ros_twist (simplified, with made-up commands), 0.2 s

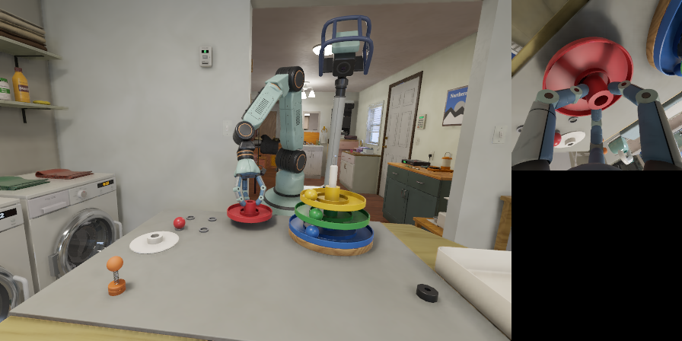R 358 -150 81, 36 16 -92, 84 38 39, 36, tips 0 -22 146, 24 14 147, -25 14 146. Base. Camera 1110 -45 321, -98 -11 -17, -12 99 2

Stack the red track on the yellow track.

twist: {linear: {x: 0.034, y: 0.076, z: 0.202}, angular: {x: -0.03, y: 0.05, z: -0.05}}
gripper: {position: 0.021}
thumb: {thumb_x: 0.000, thumb_y: 0.005, thumb_z: 0.000}
index: {index_x: -0.007, index_y: -0.007, index_z: -0.004}
middle: {middle_x: 0.008, middle_y: -0.004, middle_z: 0.002}
cmd_vel: {linear: {x: 0.000, y: 0.000}, angular: {z: 0.00}}
